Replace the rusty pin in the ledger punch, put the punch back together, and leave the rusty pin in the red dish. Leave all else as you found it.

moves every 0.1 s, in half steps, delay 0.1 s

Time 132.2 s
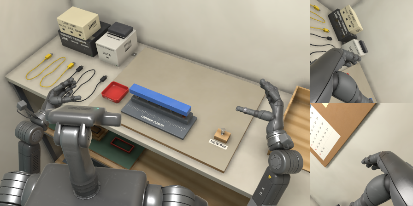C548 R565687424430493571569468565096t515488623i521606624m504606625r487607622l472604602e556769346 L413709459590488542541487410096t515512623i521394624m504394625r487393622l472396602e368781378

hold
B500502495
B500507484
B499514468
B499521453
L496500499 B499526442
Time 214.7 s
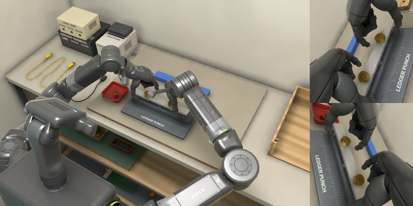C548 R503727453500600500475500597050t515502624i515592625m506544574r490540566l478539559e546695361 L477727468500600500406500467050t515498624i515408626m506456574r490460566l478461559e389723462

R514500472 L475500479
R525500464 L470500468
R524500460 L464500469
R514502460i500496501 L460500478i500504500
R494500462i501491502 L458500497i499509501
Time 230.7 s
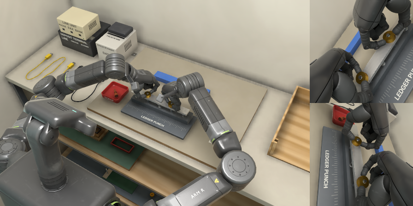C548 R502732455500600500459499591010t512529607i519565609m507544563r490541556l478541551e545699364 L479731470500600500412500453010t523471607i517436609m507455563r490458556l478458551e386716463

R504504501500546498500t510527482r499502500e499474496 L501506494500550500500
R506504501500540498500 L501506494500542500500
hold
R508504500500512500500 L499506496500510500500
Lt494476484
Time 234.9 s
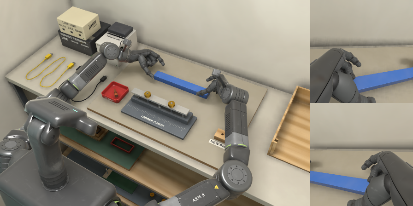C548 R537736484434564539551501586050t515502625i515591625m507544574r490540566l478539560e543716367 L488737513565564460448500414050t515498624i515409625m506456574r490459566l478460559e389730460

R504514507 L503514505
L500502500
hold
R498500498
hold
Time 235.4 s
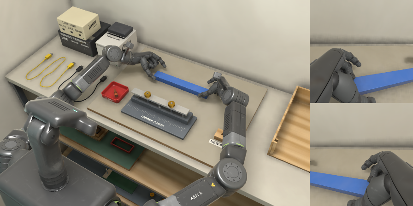C548 R538741486434564539551500586050t515502625i515591625m507544574r490540566l478539560e541718370 L490741515566564461449500414050t515498624i515409625m506456574r490459566l478460559e392731459

hold
hold
L500498498
hold
L500498498
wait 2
Li500499500
Lt500503500i500495500
Lt500508500i500490500
Lt500512499i500488499
Lt500511498i501491498
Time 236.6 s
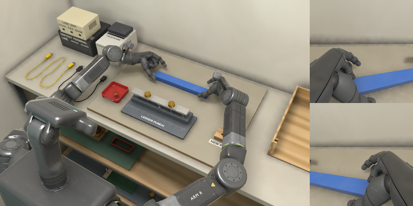C548 R538741486434564539551500586050t515502625i515591625m507544574r490540566l478539560e541718369 L490741515566564461449500414060t515503625i515401625m506456574r490459566l478460559e392731459

hold
hold
Li500497499
Lt500501500
hold
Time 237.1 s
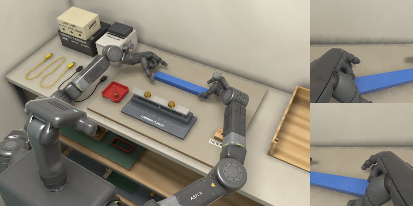C548 R538741486434564539551500586050t515502625i515591625m507544574r490540566l478539560e541718369 L490741515566564461449500414070t515512623i515398625m506456574r490459566l478460559e392731459

Rt500499500i500502501
Rt500494500i500507500
Rt500489499i500511499
Rt500488498i500512498
Rt500491498
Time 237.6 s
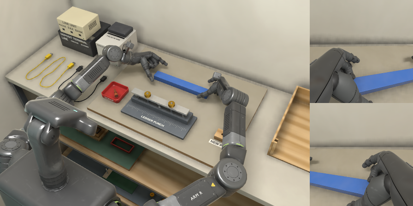C548 R538741486434564539551500586065t515493624i515602625m507544574r490540566l478539560e541718369 L490741515566564461449500414072t515513623i515396624m506456574r490459566l478460559e392731459

hold
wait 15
Rt500502501i500499500 Lt500497501i500501500
R498504498t500512502i500494502 L500504498t500488502i500506501
R498510498t500517502i500489502 L499512496t500483502i500511501
R498516498i500485501 L499518496t500485501i499509500
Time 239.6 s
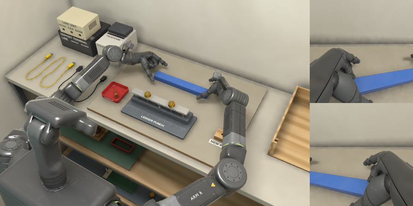C548 R538741486434564539551500586064t515494624i515603625m507544574r490540566l478539560e541719369 L490741515566564461449500414062t515506624i515402626m506456574r490459566l478460559e392732459

R498518500t500510500i500488500 L498520498t500489500i500506499
R498518500t500509499i500490499 L498518498t500490500i500507499
R498516498t500512500i500489500 L500518498t500488500i500510500
R498512498t500512500i500487500 L500512498t500489500i500511500
R500508498t500511500i500488500 L500508498t500491500i500511500
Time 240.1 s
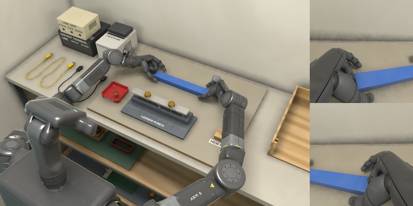C548 R538746486434564539551500586035t515513624i515582625m507544574r490540566l478539560e541721370 L490746515566564461449500414035t515486625i515416626m506456574r490459566l478460559e392734458

R500504498t500509500i500488500 Lt500491500i500511500
Rt500508500i500488500 Lt500492500i500512500
Rt500509500i500495500 Lt500491500i500511500
Rt501505499i501494499 Lt501493498i501509498m500500499r500500499
Rt502519494i503480494m500500497r500500498l501501498 Lt502479493i503521493m500500497r500500497l501500498
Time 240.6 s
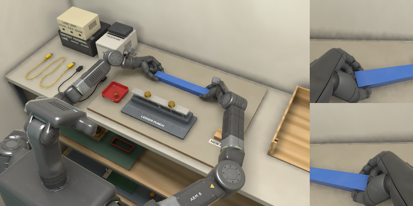C548 R538747486434564539551500586019t515522625i515570626m507544574r490540566l478539560e541721370 L490747515566564461449500414019t515477625i515429626m507456574r490459566l478460559e392734458

Rt503532488i505466486r500500497 Lt504466486i506533485
Rt504537485i506463483m500500497l501501497 Lt504463485i506535485m500500497r500500497l501500497
Rt504538484i506462482m500500497r500500497 Lt504461484i507536484m500500497r500500497
R498494498m500500497r500500497l501500498 L498496498m500500497l501500498
R499488496m500500497l500500498 L497490497m500500497r500500497l500500498
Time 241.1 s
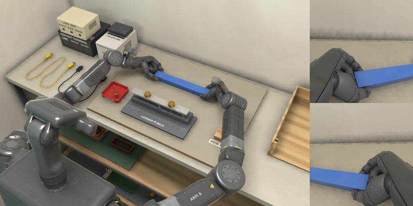C548 R537747486434564539551500586016t515524624i515568625m507544569r490540562l479540556e540721370 L490747515566564461449500414017t515476624i515432625m507456569r490459562l479460556e392734458

R495470487m500500497r500500497l500500498 L491472488m500500497l500500498
R489454476 L485454477
R479432462m500500497r500501497l500501498e530464461 L478430464m500500497r500499497l500499498
R473416451e534454451 L471414453
R469408441m500500497r500501498l500501498e535452445 L467408444500502500500
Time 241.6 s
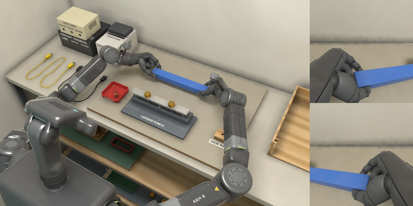C548 R534734480434564539551500586016t515524624i515568625m507544565r490541558l478541553e546715362 L486734509566564461449500414017t515476624i515432625m507456565r490459558l478460553e385732460

R462414433e534456439 L461414435m500499498r500499498l500499498
R458430421e532464431 L454430424
R449448411m500501499r500501499l500501499e530472424 L448446413e428494498
R446470405e525482421 L443470408
R447488407e520490424 L443488410
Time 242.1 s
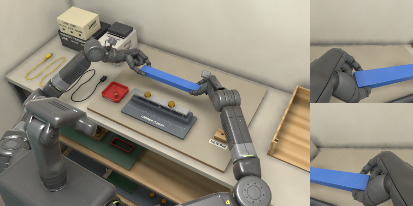C548 R524719463435564540552500586017t515524624i515568625m507544563r490541557l478542552e552707349 L476719492566565461449500414017t515476624i515432625m507455563r490458556l478459551e373730460

R456500422r500501499e514496435 L452502423
R466508440e509500449 L462506441
R479516462 L478516464
R489522480 L488520482
R498518492 L495518495
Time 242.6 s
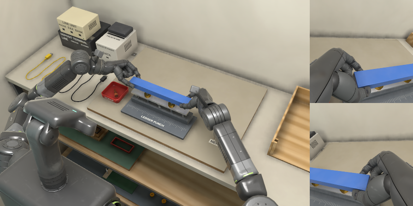C548 R515721448434564539551500586017t515524624i515568625m507545563r490543556l478542551e556707334 L467721477565564461449500414017t515476624i515432625m507455563r490458556l478459551e358732457

hold
hold
hold
R498506498 L494508501
R496512501 L492516502
R496518501 L492524502
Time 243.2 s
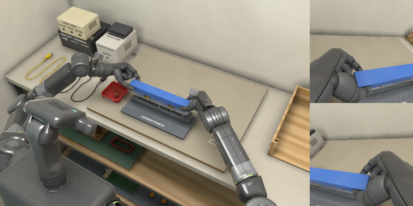C548 R515722448434564539551500586017t515524624i515568625m507545563r490543556l478542551e556707334 L467723477565564460448500414017t515476624i515432625m507455563r490458556l478459551e358733456

R500518500 L496524501
R502516498500500500500 L498522500
R502512498 L498516498
R503508497 L500508498
R505504495 L503504497
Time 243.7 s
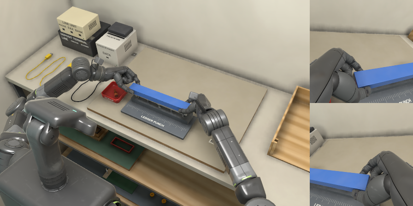C548 R514726449434564539551500586017t515524624i515568625m507545563r490543556l478542551e556709334 L467728477565564460448500414017t515476624i515432625m507455563r490458556l478459551e356736455

R505506495 L503504497
R503510497 L500504500
R502516498 L498506500
R500518500 L496510501
R500518498 L496516501
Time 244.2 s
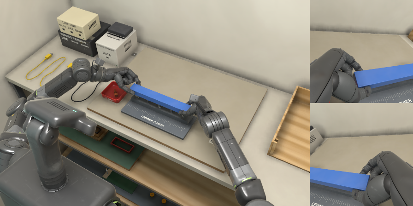C548 R515728448434564539551500586017t515524624i515568625m507545563r490543556l478542551e556710333 L467728477566564460448500414017t515476624i515432625m507455563r490458556l478459551e356736455

R498522500 L496522501
R500526500t503537485i507462483 L498524500t501462484r500499500
R500526500 L498526500
R500526500
R498524500496500499500 L500524500t503463484i506537483
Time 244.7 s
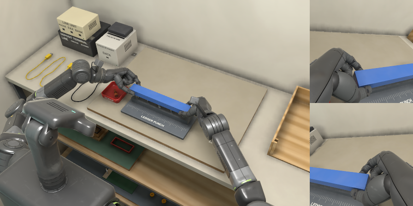C548 R515729448434563540551498586017t517525624i516569625m507545563r490543556l478542551e556711333 L467729477567563461448502414017t517475624i515431625m507455563r490457556l478459551e355737454

R498512500 L500514500
R498502500 L500502500
R498496500 L500496500
R498494500t503538485 L500492500
R498494500 L498492498500498500500
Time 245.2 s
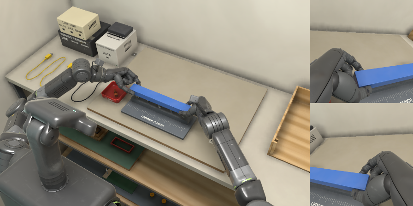C548 R515729448434564539551500586017t515524624i516568625m507545563r490543556l478542551e556711333 L467729477565564460448500414017t516476624i516432625m507455563r490457556l478459551e356736455

hold
hold
L498494500
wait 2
Rt503521494i503480494 L498496500t502479494i502520494
R500500498t501500500i501500500 L498498500t501500500i500501500
Rt500499500i500501500 Lt500501500i500499500
Rt500499500i500502500 Lt500501500i501498500
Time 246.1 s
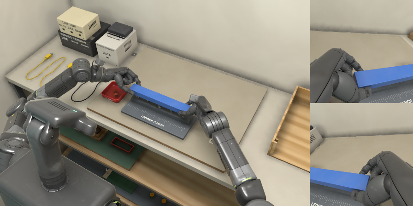C548 R515728448434564539551500586020t515522625i516570625m507545563r490543556l478542551e556710333 L467728477566564461449500414021t515478624i515430625m507455563r490457556l478459551e356736454

Rt500499500i500502500 L498500498t500501500i500498500
R498498498t500498500i500502500 L498498498t500501500i500498500
R500480498t501492499i500508500m500499504r500500503l501498502 L497480497t500508499i500492500m500501504r500501502l500500502
R499458494t501488500i500513500m500498507r500499504l500499503e502478498 L495458495t500513499i500486500m500502507r500502506l500501503
R503436475t501487500i500514500m500499509r500498507l501498505 L477436489t500513500i500486500m500502508r500501505l501502506
R504428452t500492500i500508500l500499503 L457428481i500492500m499500506r500501503
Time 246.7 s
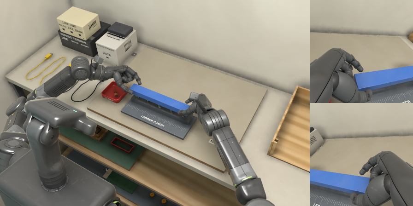C548 R515723448434564539551500586034t515513624i515581626m507543568r490542559l478541553e556707332 L466723477566564461449500414035t515488624i515419625m507457568r490459560l478459553e356733456

R509432428m499501504r500500504l500500502 L432432472t500503501m499499504r500500502l500500503
R510444414m499500502r500500502l500500502 L421444466m500499503r500500502l500500502
R510456414m500500502r500500502 L421456468m500500502r500500502l500500502
R506464427r500500502 L432464472r500500502
R505480456r500500502l500500502 L459480482r500500502
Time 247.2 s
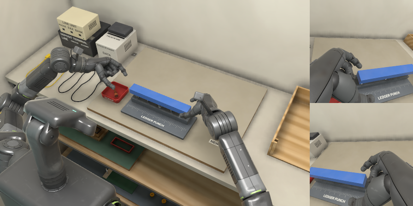C548 R517708430434564540551500586043t515507624i515586626m506543574r490541565l478540557e556703316 L449709470566564461449500414043t515493625i515414625m506456574r490459563l478460558e342726452

L484492493l501500501
Lr500500502
Rl501499501 Lr500501501
hold
hold
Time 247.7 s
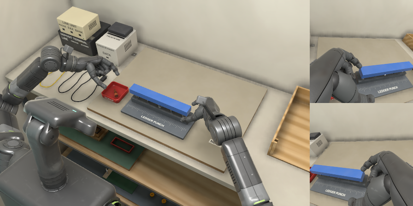C548 R518707426434564539551500586043t515507624i515586626m507543574r490541566l479539560e556703314 L446707469566564461449500414043t515493625i515414625m506457574r490460566l479461559e340725452

hold
L500502500
hold
hold
hold
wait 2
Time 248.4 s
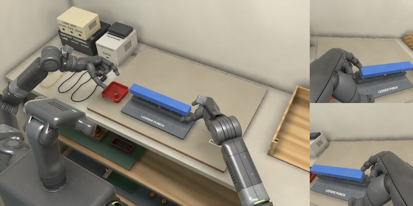C548 R518707426434564539551500586043t515507624i515586626m507543574r490541566l479539560e556703314 L446707469566564461449500414043t515493625i515414625m506457574r490460566l479461559e340725452

hold
hold
hold
hold
hold
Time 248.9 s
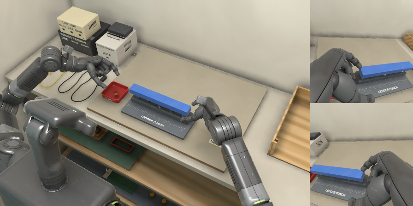C548 R518707426434564539551500586043t515507624i515586626m507543574r490541566l479539560e556703314 L446707469566564461449500414043t515493625i515414625m506457574r490460566l479461559e340725452

done
